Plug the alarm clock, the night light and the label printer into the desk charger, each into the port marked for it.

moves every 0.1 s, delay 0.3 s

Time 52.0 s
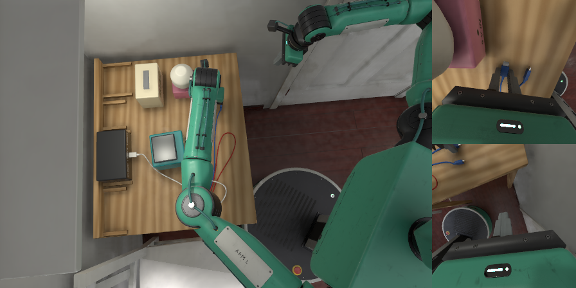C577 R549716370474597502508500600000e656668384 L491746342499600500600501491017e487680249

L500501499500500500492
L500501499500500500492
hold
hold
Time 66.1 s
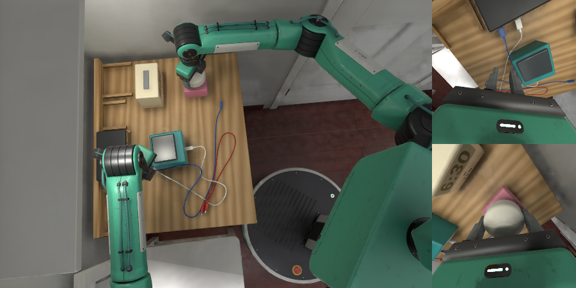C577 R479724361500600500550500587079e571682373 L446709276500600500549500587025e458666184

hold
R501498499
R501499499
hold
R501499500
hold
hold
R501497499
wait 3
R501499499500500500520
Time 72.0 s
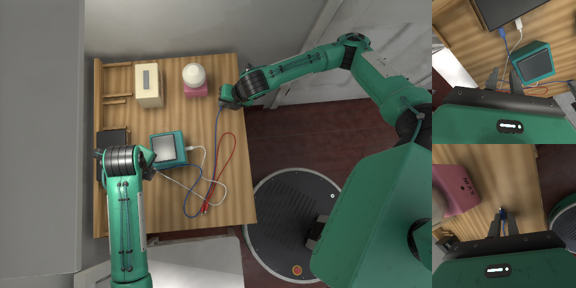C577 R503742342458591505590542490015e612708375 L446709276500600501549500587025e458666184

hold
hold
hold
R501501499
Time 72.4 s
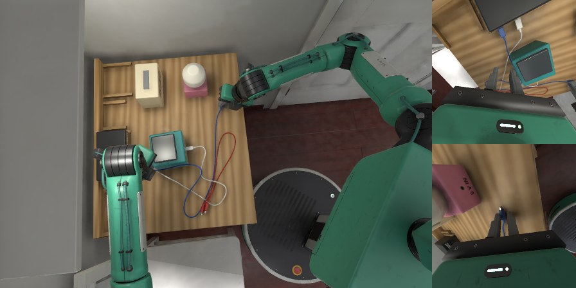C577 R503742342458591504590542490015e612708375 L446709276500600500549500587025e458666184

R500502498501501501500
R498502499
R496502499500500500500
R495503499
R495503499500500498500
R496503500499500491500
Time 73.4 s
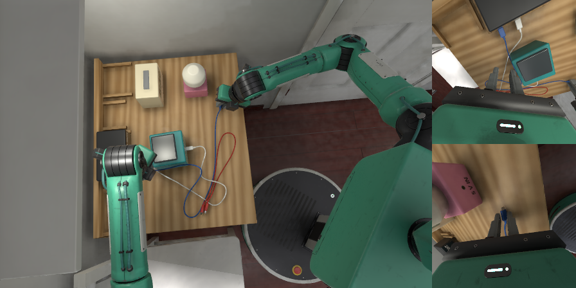C577 R501743342462592505592538490015e607708374 L446709276500600500549500587025e458666185

R500505500498500482500
R500504500499500489500
R500502500500500497488
R500502500
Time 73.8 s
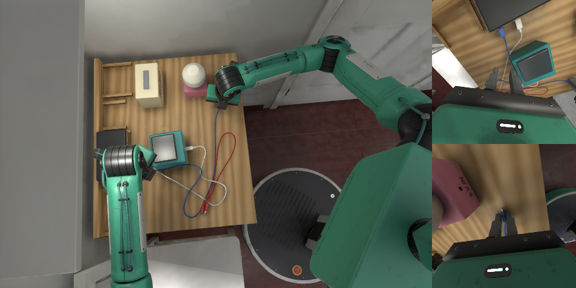C577 R500744342490599501599510489012e593706371 L446709276500600500549500587025e458666185

hold
hold
hold
hold
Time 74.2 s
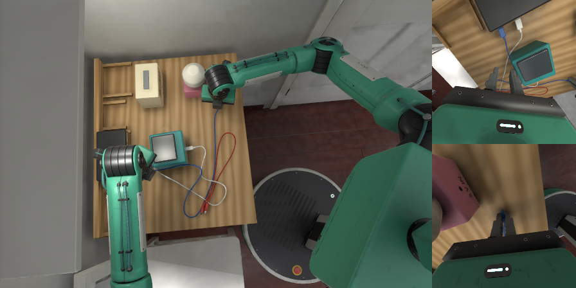C577 R500745342500600500599501489007e588706370 L446709276500600500549500587025e458666184

R501501500500501500515
R501500500
hold
R501499500
hold
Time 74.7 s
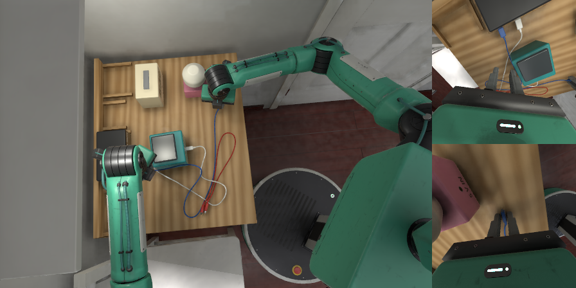C577 R500745342500600500599500488022e588706370 L446709276500600501549500587025e458666184

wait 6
R501488500
R502479500501500502500
R505480500501500508500e513493509
R509488501502500514493
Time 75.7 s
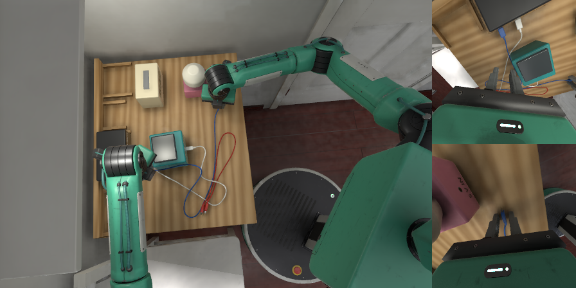C577 R500745342500600500599500488022e588706370 L446709276500600500549500587025e458666184

R511492502502499517500
R510493502502499517500
R509493502502500516500
R509493501502500515500
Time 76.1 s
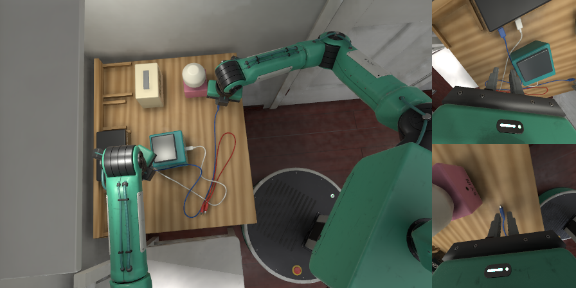C577 R502737343485599502598515489015e594704374 L446709276500600501549500587025e458666184

R507494500501500512500
R505495500501500509500
R503497500
hold
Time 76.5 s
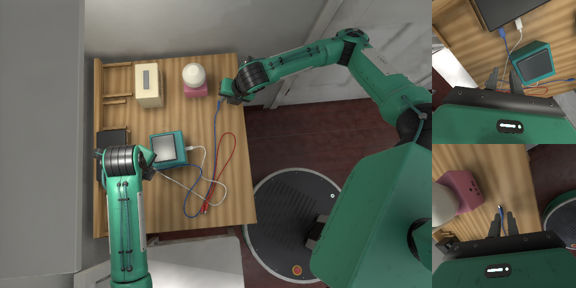C577 R506735344463593505592537490015e609704377 L446709276500600501549500587025e458666184

hold
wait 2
R495506497500499500500
R490513496500497500500
R488515495500497500500
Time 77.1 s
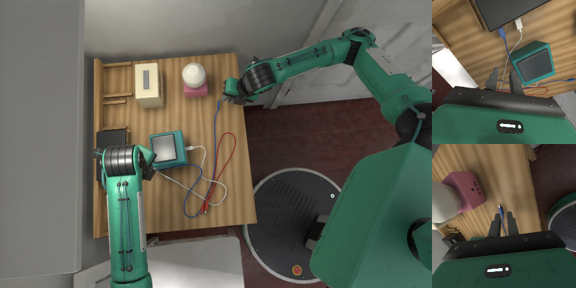C577 R507734344458591505590542490015e614705377 L446709276500600500549500587025e458666184

R490513495500498500500
R493512497
R496510499500499501500
R496506500
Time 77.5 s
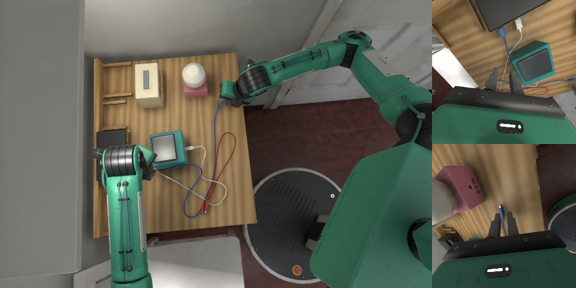C577 R503738343458591504590542493015e611707376 L446709276500600500549500587025e458666184

R496502500
R495502500
R495503500500500498500
R496502500499500491500
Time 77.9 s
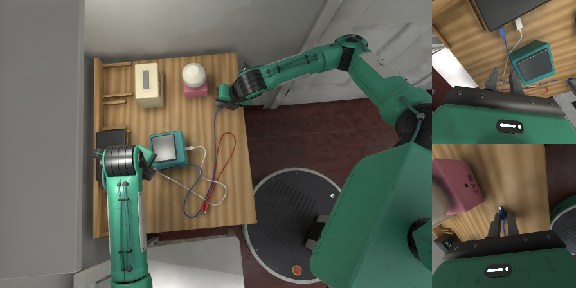C577 R500742342457590503590543494015e610709374 L446709276500600501549500587025e458666184

R495502500499500485496
R495503500499501481500
R498504499499501480500e463492495
R500504499498500481506
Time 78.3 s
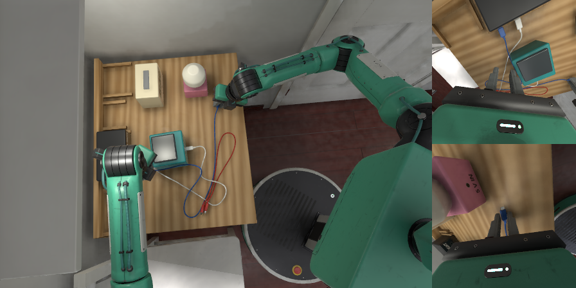C577 R499743342462592503592538494015e605709373 L446709276500600500549500587025e458666184

R500504499498500483500
R500503499499500489500
hold
R501502500500500500490
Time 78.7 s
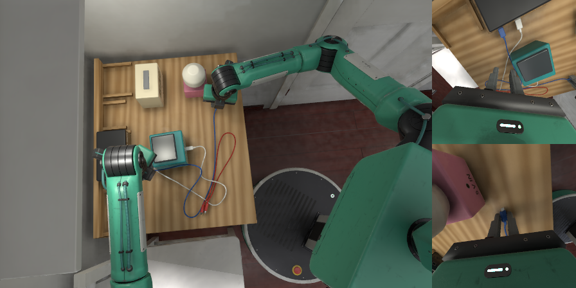C577 R497744342490599501599510493015e591706371 L446710276500600500549500587025e458666185

hold
hold
hold
hold
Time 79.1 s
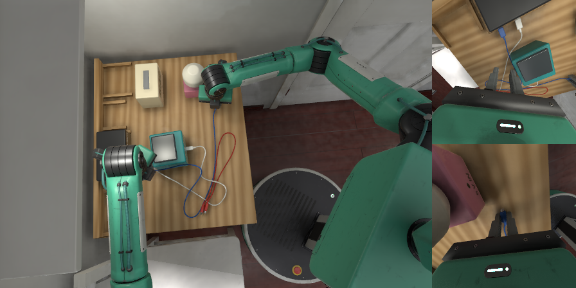C577 R497745342499600500600501493012e586705370 L446709276500600501549500587025e458666184

hold
R501496499501496500500
R501492498501491500500
R500492496500487500500
R501496495500484500500
R501499495500482500500
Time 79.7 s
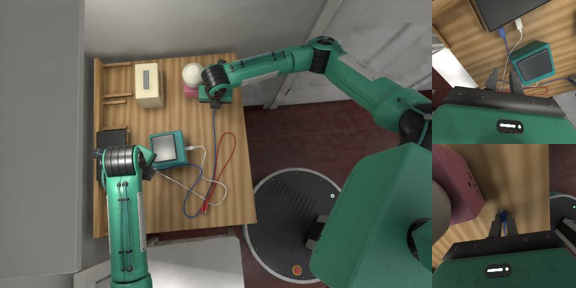C577 R497744342500600501600500497012e586705370 L446710276500600500549500587025e458666184

R501499496500482500500
R500499496500482500500
R500499496499482500500
R501499495499482500500
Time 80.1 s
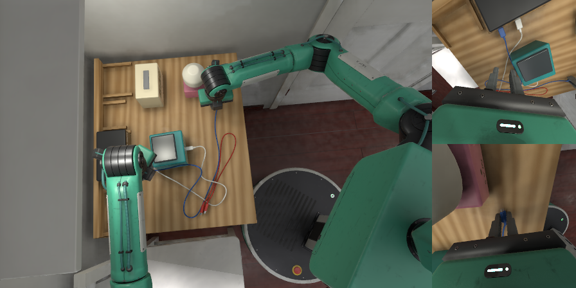C577 R497743340500600501598500521012e585703371 L446709276500600501549500587025e458666184

R501500496500483500500
R501502497500488500500
R501505498500493500515
R501504499500497500510
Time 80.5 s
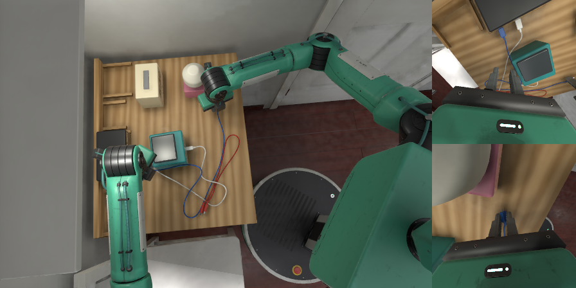C577 R497743338500600500589500546012e584702371 L446709276500600500549500587025e458666184

hold
hold
hold
hold
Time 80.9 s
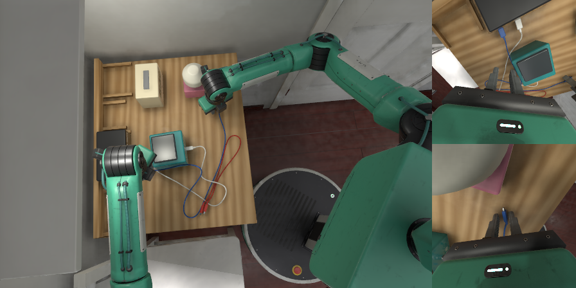C577 R497745338500600500584500555022e584702371 L446709276500600500549500587025e458666184

R500488499501500499500e495492502
R499479499502500498500e489487502
R497480499504500494500e479481500
R496488499507500489492e469477496
R494491500509500486500e463473492
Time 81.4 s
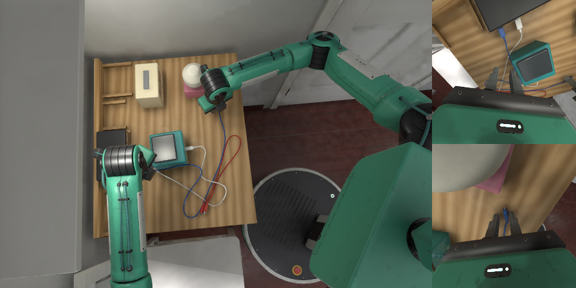C577 R497741338500600501584499554022e584700371 L446709276500600500549500587025e458666184

R493492500509500485500e462472489
R494492499509500486500e463473487
R495492499509500487500e469476487
R496493500507500490500e475481488
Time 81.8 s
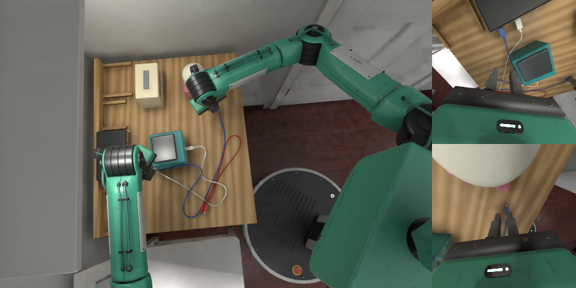C577 R495737338517598511582480553014e573691370 L446709276500600500549500587025e458666184

R497495500504500493500e482486490
R499497500502500496500
hold
hold
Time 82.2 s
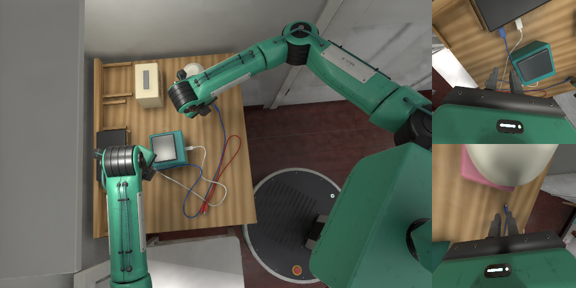C577 R492734338533592522577460550014e560681366 L446710276500600501549500587025e458666184

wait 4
R502500500
hold
hold
hold
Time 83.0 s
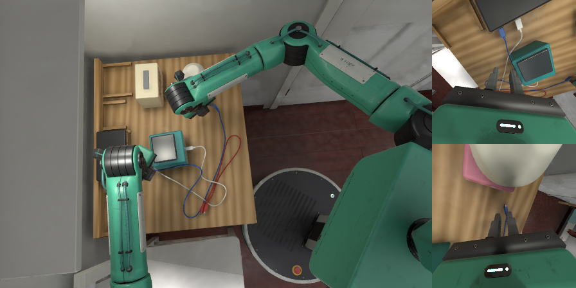C577 R492734338535591523576458549014e558679364 L446709276500600501549500587025e458666184

R505506499e500498501
R509513498e502493504
R511515498500501501500e501492504
R510514498e503494504
R509512501500501500500e502494503
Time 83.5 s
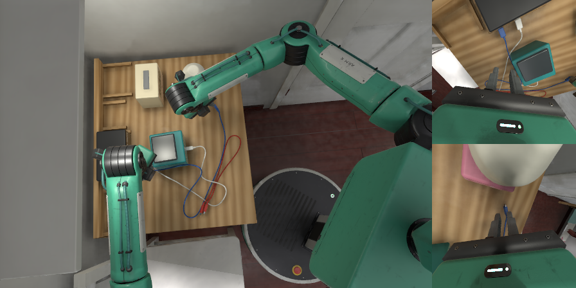C577 R493735338535591523576458549014e558679365 L446710276500600501549500587025e458666184

R507509502e501495502
R506505503e501495502
R506502502e501494502
R506503502
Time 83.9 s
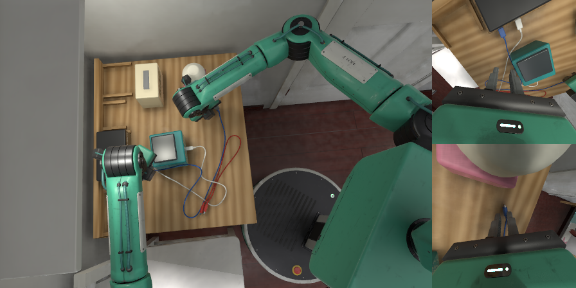C577 R497741338535591523577458548014e560675367 L446709276500600501549500587025e458666184

R505503502499500501500
R505503502495500507500
R506503502492500513497
R506504502490500517500
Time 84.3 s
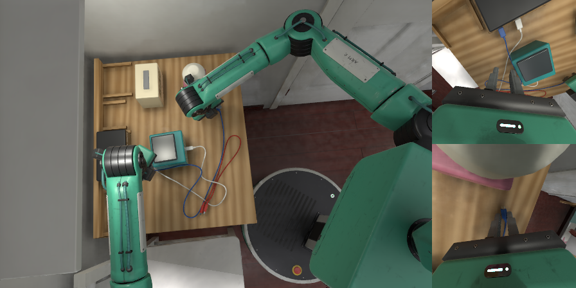C577 R499743339536590523577457548015e561673368 L446709276500600501549500587025e458666184

R504504501489500517500
R502505501490500516500
R501505500491500515500
R501504500494500509500
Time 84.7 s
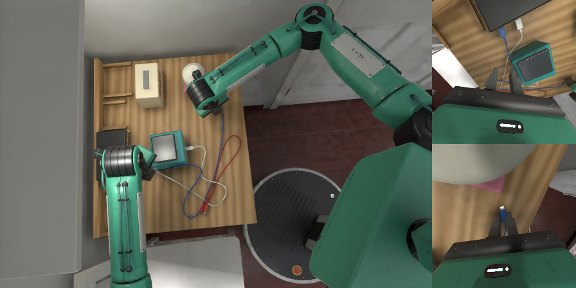C577 R500744339520597514582476552013e571674375 L446710276500600501549500587025e458666184

R501503500498500503500
R501502500500500500494
R501502500500500500494
R501502500500500500494
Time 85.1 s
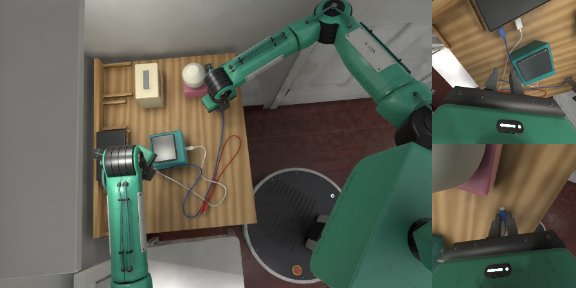C577 R500745340500600501584500554013e583677381 L446709276500600501549500587025e458666184

hold
hold
hold
R501489498e498493501 L499500510504498499475
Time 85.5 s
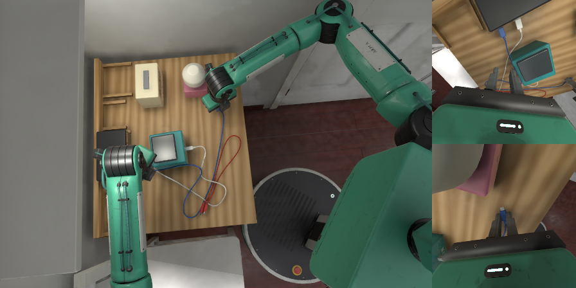C577 R500745340499600500584501554012e584677381 L446709276500600501549500587025e458666184

R498476495500498500500 L498500521508496498500
R482470492500488500500 L497500531511494497500
R466474488500477499500 L495500538514492497500
R453484488501471499500 L494501542516491497500
R447494490501468500500 L494502542516491497500
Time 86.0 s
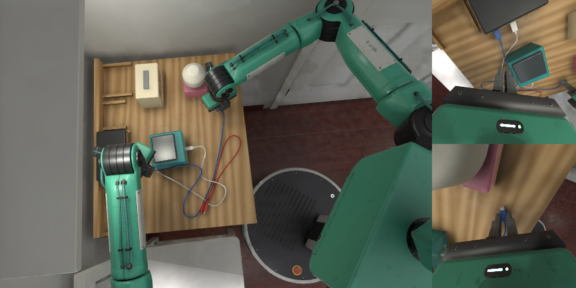C577 R500740339499600500584501554012e583674381 L445710280501600506547494588000e459668186

R446499498500468501500e456495472 L494500542516491497500
R447500507500467501500 L495499544516491497500
R453501520500466501500 L495499543516491497500
R462503529500467501500 L494499543517491497500e506512519
